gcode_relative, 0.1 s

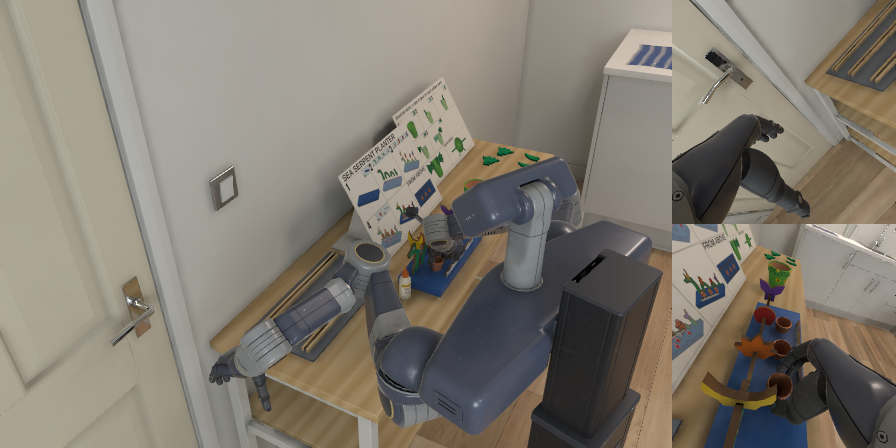R 501 -386 819, 32 1 -95, 0 -100 -1, 33, tips 15 22 124, 24 70 125, 6 70 125, -10 42 56, -22 42 51. L 398 340 951, 0 0 -100, -100 0 0, 96, tips 15 12 123, 21 -106 124, 4 -106 125, -13 -107 122, -28 -104 102. Base. Camera -373 765 1891, 63 -55 -55, -69 -72 -5

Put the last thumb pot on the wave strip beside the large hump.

T1 G91 G1 X0.0 Y0.0 Z-1.9 A0.0 B0.0 C0.0 S18.3
